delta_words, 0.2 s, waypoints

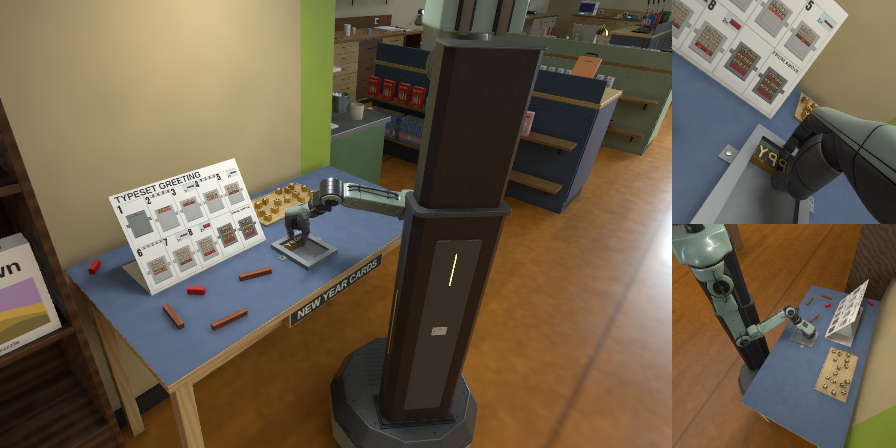R -100 802 1226, -4 100 3, -72 -5 69, 12, tips 19 34 149, 21 76 150, 8 54 76, -13 51 67. Base. Camera 835, 2 51 86, 100 -4 0

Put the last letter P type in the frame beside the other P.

R up 2 open 1t500500500i500501500m500499501r500500500 B500500500
